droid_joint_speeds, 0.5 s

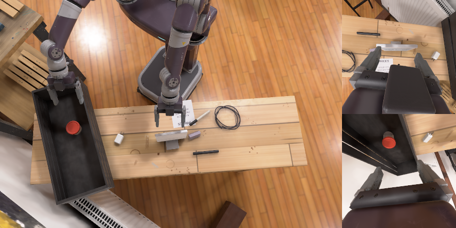R joints -6 12 66 29 28 42 -47, 632 -61 1128, 49 36 -79, -60 80 0, 94. L joints 14 -8 47 99 -52 14 67, 471 336 1097, 48 31 -82, 55 -84 0, 94. Torso joints 779. Camera 665 485 2194, -20 -15 -97, -56 83 -1

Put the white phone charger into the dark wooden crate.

[0.00, 0.01, -0.01, -0.01, 0.01, 0.01, -0.02, 0.40, 0.03, 0.00, -0.01, 0.03, 0.01, -0.02, -0.03, 0.00, 0.000]
